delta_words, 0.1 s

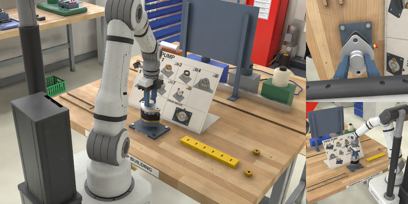R 12 692 1300, 0 100 0, 64 0 77, 33. Base. Camera 1675, 2 47 88, 100 -3 0

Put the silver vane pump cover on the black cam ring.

R down 5 tipaway 0 close 33 B500500500
